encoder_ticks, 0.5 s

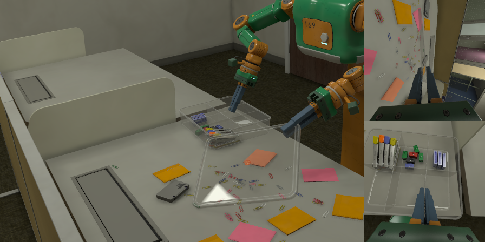R joints 45 61 -80 135 -157 78 82, 346 -182 44, 50 -3 -86, -6 -100 0, 2. L joints 101 82 -137 126 163 35 -156, 446 247 145, 88 -15 -45, 46 9 88, 9. Torso joints 754. Camera 1131 1105 668, -38 -84 -40, -89 45 -10
2556,2745,1133,3585,264,2937,2983,2,3194,2982,491,3482,3903,2445,268,9,754

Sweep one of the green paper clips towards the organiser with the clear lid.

2555,2743,1132,3579,264,2932,2981,4,3195,3086,484,3532,3895,2378,192,6,754
